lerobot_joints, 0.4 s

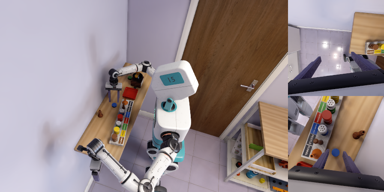R joints 80 55 -73 96 -83 91 -54, 475 -247 77, -2 24 -97, 100 9 0, 58. L joints 117 62 -93 93 104 -111 33, 441 369 235, 0 0 -100, 0 -100 0, 128. Torso joints 385. Base. Camera 258 752 1335, -2 -65 -76, -99 -7 9
{"right_j1.pos": 80.1, "right_j2.pos": 55.1, "right_j3.pos": -73.2, "right_j4.pos": 96.5, "right_j5.pos": -83.2, "right_j6.pos": 91.1, "right_j7.pos": -53.8, "right_grip.pos": 45, "left_j1.pos": 117.2, "left_j2.pos": 61.9, "left_j3.pos": -92.5, "left_j4.pos": 92.5, "left_j5.pos": 104.3, "left_j6.pos": -110.6, "left_j7.pos": 33.1, "left_grip.pos": 100, "t1.pos": 384.7, "forward.pos": 0.0, "left.pos": 0.0, "turn_left.pos": 0.0}

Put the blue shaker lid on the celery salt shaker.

{"right_j1.pos": 77.1, "right_j2.pos": 55.4, "right_j3.pos": -73.8, "right_j4.pos": 95.9, "right_j5.pos": -85.2, "right_j6.pos": 88.5, "right_j7.pos": -55.7, "right_grip.pos": 45, "left_j1.pos": 116.9, "left_j2.pos": 62.1, "left_j3.pos": -92.7, "left_j4.pos": 92.8, "left_j5.pos": 104.2, "left_j6.pos": -110.3, "left_j7.pos": 33.1, "left_grip.pos": 100, "t1.pos": 387.1, "forward.pos": 0.0, "left.pos": 0.0, "turn_left.pos": 0.0}
